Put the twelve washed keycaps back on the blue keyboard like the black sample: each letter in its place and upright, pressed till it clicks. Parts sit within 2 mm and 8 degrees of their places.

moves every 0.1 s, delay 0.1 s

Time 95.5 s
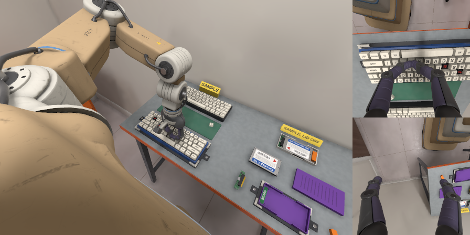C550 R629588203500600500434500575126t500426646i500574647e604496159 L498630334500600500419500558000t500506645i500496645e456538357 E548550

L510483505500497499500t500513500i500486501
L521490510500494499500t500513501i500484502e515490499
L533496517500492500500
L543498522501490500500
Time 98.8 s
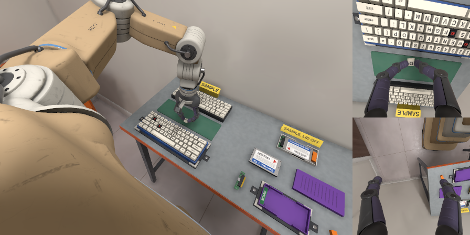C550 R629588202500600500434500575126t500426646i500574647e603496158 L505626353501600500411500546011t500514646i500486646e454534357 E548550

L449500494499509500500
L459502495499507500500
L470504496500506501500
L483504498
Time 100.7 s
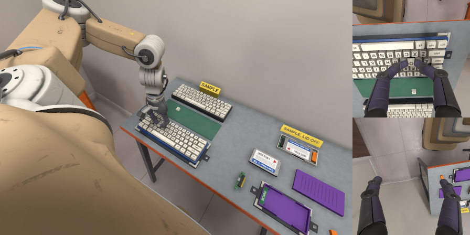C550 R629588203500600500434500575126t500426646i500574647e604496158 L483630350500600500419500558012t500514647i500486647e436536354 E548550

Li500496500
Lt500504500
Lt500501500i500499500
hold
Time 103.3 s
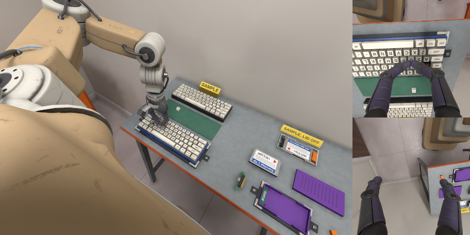C550 R629588203500600500434500575126t500426646i500574647e604496158 L484627352500600500419500558005t500512646i500490646e436535354 E548550

L522496532i500490501
L528499541t500503500e533495506
L530503545e540497505
L530508545e543502504
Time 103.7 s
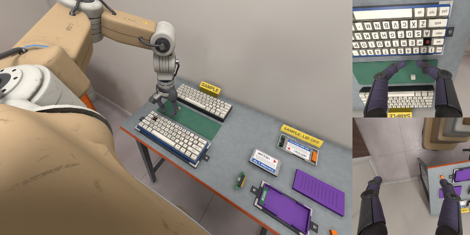C550 R629588203500600500434500575126t500426646i500574647e604496158 L495627368500600500419500558023t500520646i500481647e449534356 E548550

L525516538e543509500
L518521529
L510516516
L503508505
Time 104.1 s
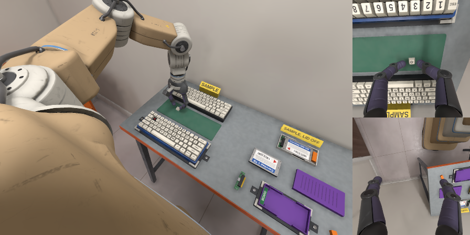C550 R629588202500600500434500575126t500426646i500574647e603496158 L503634380500600500419500558023t500520646i500480647e462538356 E548550

hold
hold
L499499499
hold
L499500499t500495500i500505500
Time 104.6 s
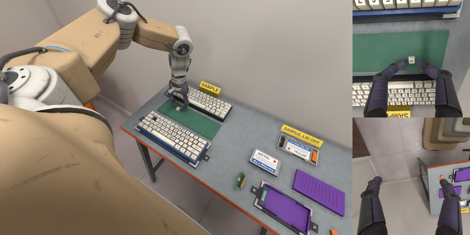C550 R629588202500600500434500575126t500426646i500574647e603496158 L504635381500600500419500558023t500520646i500480647e463538356 E548550

L498504499500499500500
L498509500500498500500t500495500i500505500
L498507500t500495500i500505500
L499502499t500495500i500505500
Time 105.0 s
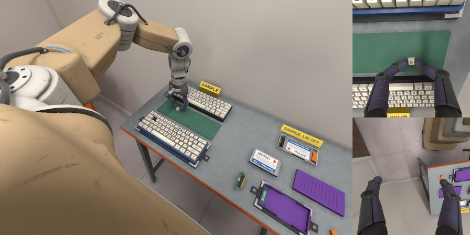C550 R629588202500600500434500575126t500426646i500574647e603496158 L503638381500600500418500557013t500515646i500485647e463540356 E548550

Lt500499500i500502500
L499499499t500499499i500503499
L499494499
L498487498500498500500
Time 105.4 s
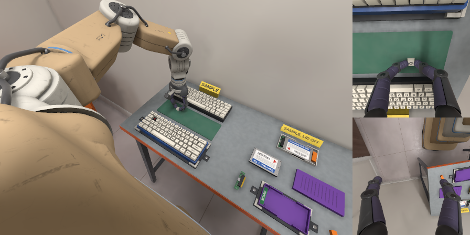C550 R629588202500600500434500575126t500426646i500574647e603496158 L503638381500600500418500557011t500514646i500486647e463540356 E548550

L493476494500489500500
L485469488500477500500
L477474482500464500500
L472485478499454500500
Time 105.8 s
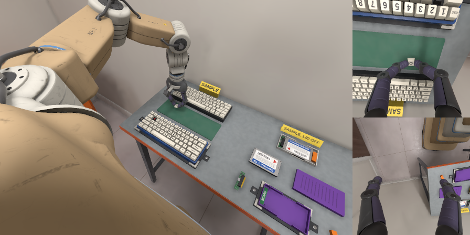C550 R629588202500600500434500575126t500426646i500574647e603496158 L499628378500600501407500537011t500514646i500486647e453536357 E548550

L468494475499447500500e464502497
L467498474499444500500e465502494
L469499474500446500500
L470499476500449500500
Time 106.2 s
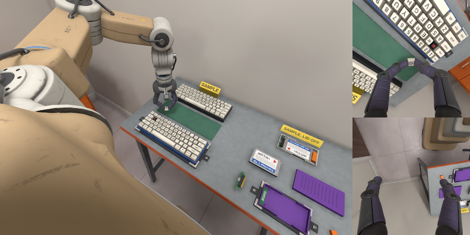C550 R629588202500600500434500575126t500426646i500574647e604496158 L487627368500600500407500463011t500514646i500486647e437537355 E548550

L475502480499458500500
L481504485499468500500
L490504491499482500500
L496504496
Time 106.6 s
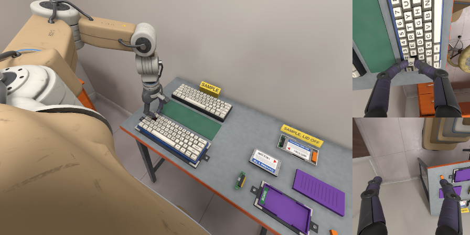C550 R629588203500600500434500575126t500426646i500574647e604496158 L478628361500600500440500420011t500514646i500486647e429539352 E548550

hold
L500500499500500500500
hold
hold
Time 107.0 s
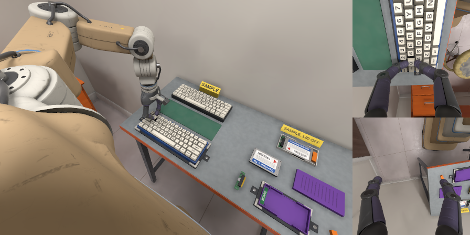C550 R629588203500600500434500575126t500426646i500574647e604496158 L477629360500600500442500419011t500514646i500486647e429539352 E548550

L500501500
L500503500
L499502499500501500500
L499500499
L499499499
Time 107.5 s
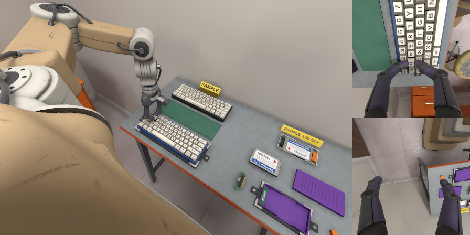C550 R629588203500600500434500575126t500426646i500574647e604496158 L477630360500600500441500419011t500514646i500486647e429539352 E548550

hold
Lt500499500i500502499
Li500501500
L500498499t500501500i500499500
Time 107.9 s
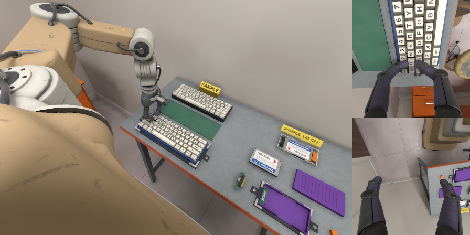C550 R629588203500600500434500575126t500426646i500574647e604496158 L477630360500600500441500419011t500514646i500486647e429540352 E548550

Lt500503500i500496500
L499497499t500505500i500495500
L499498499
hold
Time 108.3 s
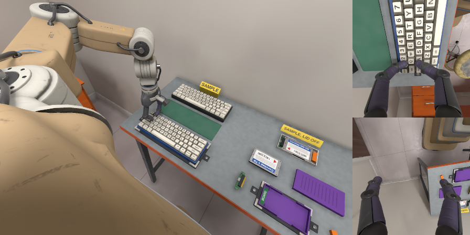C550 R629588203500600500434500575126t500426646i500574647e604496158 L477630360500600500441500419020t500519646i500482647e429539352 E548550

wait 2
L500498499t500494500i500506500
L500497499501499500500
L500496499t500494500i500506500
Lt500494499i500507499
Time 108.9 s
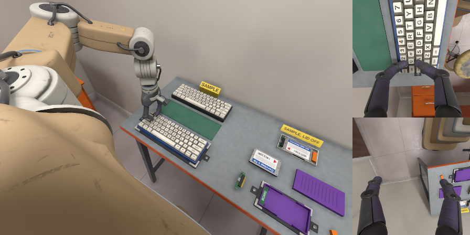C550 R629588203500600500434500575126t500426646i500574647e604496158 L477630360500600500442500419012t500514646i500486647e429539352 E548550

Lt500494499i500506499
L499499499t500495500i500506500
L499501499t500496500i500505500
L499502499t500499500i500503499
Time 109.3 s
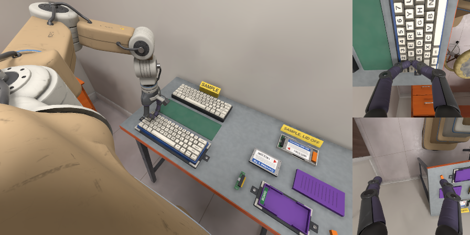C550 R629588203500600500434500575126t500426646i500574647e604496158 L477629360500600500442500419000t500508646i500492647e429539352 E548550

L500504499t500490496i500515493
L500506499t500488494i500518491
L499508498t500495498i500507497
L499510499t500488494i500516492
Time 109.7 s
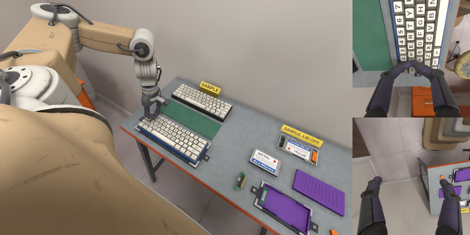C550 R629588203500600500434500575126t500426646i500574647e604496158 L477631361500600501442501419000t500507646i500495645e430540353 E548550

L499510499t500480489i500527484
Lt500477487i500531481
hold
hold
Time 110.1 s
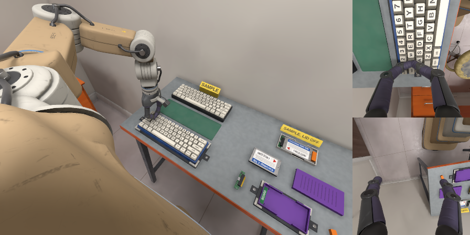C550 R629588203500600500434500575126t500426646i500574647e604496159 L478631361500600501442501419000t500506645i500496644e430540353 E548550

L499496499t500484493i500523488
L500485499t500515506i500490506
L503480495t500552506i500450507
Re500500499 L508482489t500560502i500440503e507491502
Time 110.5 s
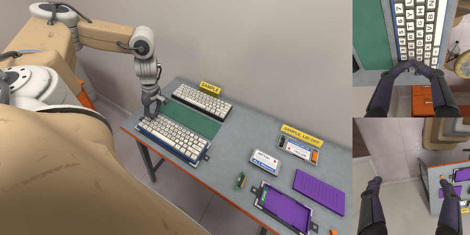C550 R629588203500600499433500575126t500426646i500574647e604496158 L478627360500600500442500419026t500525652i500482651e429539352 E548550

L515484484t500547495i500444495e514487505
L519482481t500523494i500469493e519484506
L522480478t500511496e523480506
L523478476e526478505
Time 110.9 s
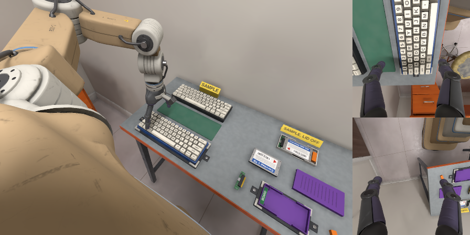C550 R629588203500600500434500575126t500426646i500574647e604496158 L485620353500600501442501419126t500573647i500428647e436533354 E548550

L524477475e530475503
L523478475t500500499e528478502
L522479477t500499500e526488502
L516484484e518510504
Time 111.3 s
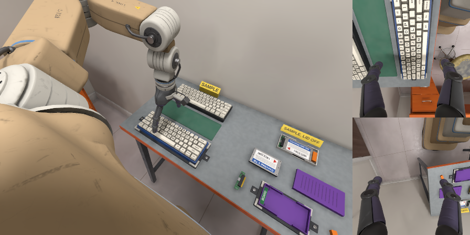C550 R629588203500600500434500575126t500426646i500574647e604496158 L495611343500600501442501419126t500574646i500427647e447524355 E548550

L508492492e508514504
L501498498499500500500e502509502
L499499500
hold
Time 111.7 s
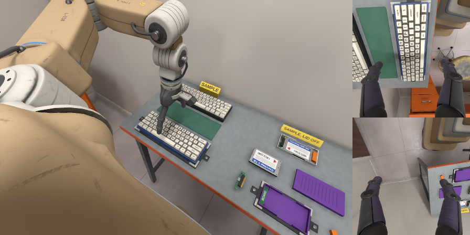C550 R629588203500600500434500575126t500426646i500574647e604496158 L497609341500600500442500419126t500574646i500427647e449528356 E548550

hold
hold
hold
hold
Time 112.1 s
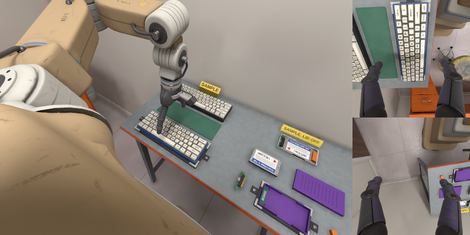C550 R629588203500600500434500575126t500426646i500574647e603496158 L497609341500600500442500419126t500574646i500427647e449528356 E548550

hold
hold
hold
hold
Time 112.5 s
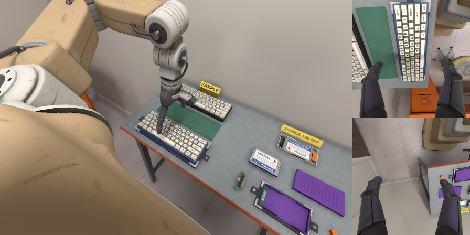C550 R629588203500600500434500575126t500426646i500574647e604496158 L497609341500600500442500419126t500574646i500427647e449528356 E548550

done
